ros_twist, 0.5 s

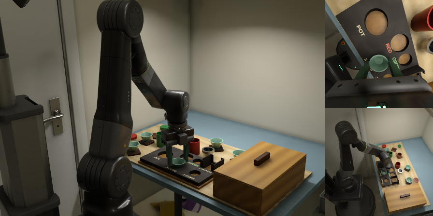R 397 86 55, 0 0 -100, 98 -20 0, 55. Base. Camera -339 -805 641, 57 76 -32, 79 -61 -3

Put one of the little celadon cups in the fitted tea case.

twist: {linear: {x: -0.001, y: 0.001, z: -0.004}, angular: {x: 0.00, y: 0.00, z: 0.00}}
gripper: {position: 0.070}
cmd_vel: {linear: {x: 0.000, y: 0.000}, angular: {z: 0.000}}
